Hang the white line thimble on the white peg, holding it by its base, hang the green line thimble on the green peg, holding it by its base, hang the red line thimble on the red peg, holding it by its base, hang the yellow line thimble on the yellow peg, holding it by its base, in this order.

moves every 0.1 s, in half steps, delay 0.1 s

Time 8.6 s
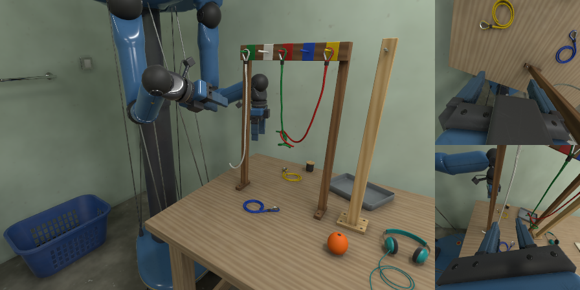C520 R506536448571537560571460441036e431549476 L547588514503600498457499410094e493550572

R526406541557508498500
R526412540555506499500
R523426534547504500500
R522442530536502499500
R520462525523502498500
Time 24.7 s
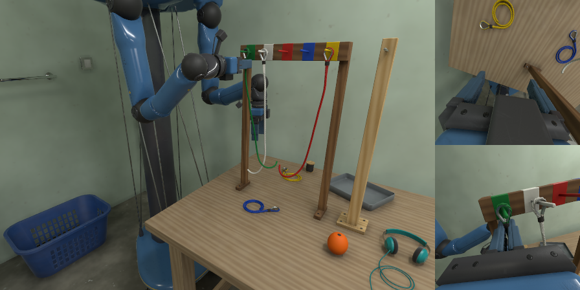C520 R529509475573500568568500427010e434549480 L547588514503600498457499410094e493550572

hold
R500500500
hold
hold
hold
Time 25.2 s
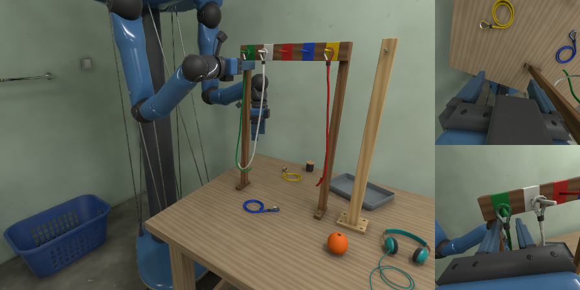C520 R530509475573500568568500427036e434549481 L547588514503600498457499410094e493550572

hold
hold
hold
R484500487
R470500471
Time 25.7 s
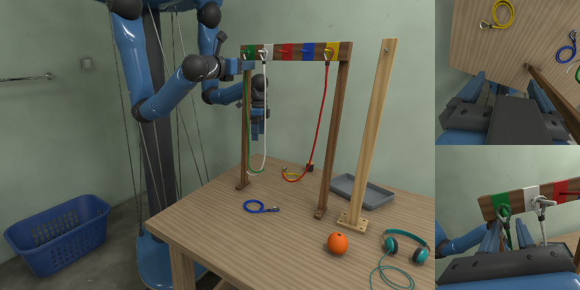C520 R529509475573500568568500427036e434549481 L547588514503600498457499410094e493550572

R466500449
R475498433
R518500427
R564500427
R589500430
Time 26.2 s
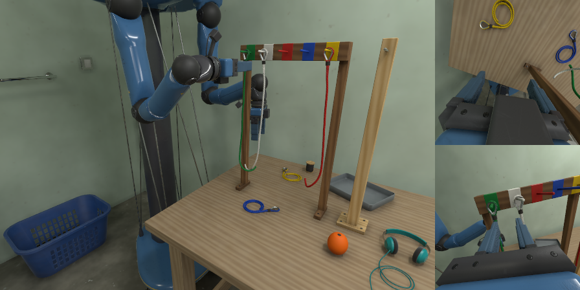C520 R529509457573500568568500427036e440547470 L547588514503600497457499410094e493550572

R592500433499502503500
R591500434
R591498434
R591498434
R589500435
